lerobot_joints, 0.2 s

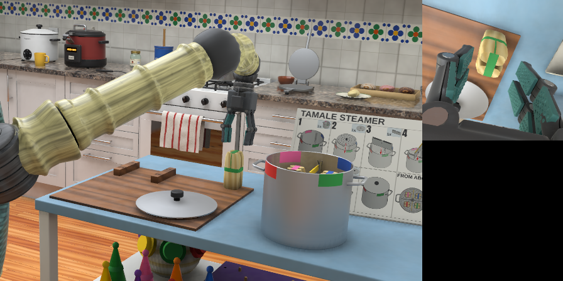R joints 118 22 52 64 -53 -90 17, 904 -191 163, -17 -5 -98, 23 -97 1, 61. Torso joints 486. Camera -542 -1225 566, 77 60 -23, 63 -78 5
{"j1.pos": 118.0, "j2.pos": 22.4, "j3.pos": 52.1, "j4.pos": 64.4, "j5.pos": -52.6, "j6.pos": -89.6, "j7.pos": 16.8, "grip.pos": 54, "t1.pos": 485.5}

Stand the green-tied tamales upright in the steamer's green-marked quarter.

{"j1.pos": 117.9, "j2.pos": 22.4, "j3.pos": 52.0, "j4.pos": 64.6, "j5.pos": -52.6, "j6.pos": -89.2, "j7.pos": 16.8, "grip.pos": 55, "t1.pos": 485.6}
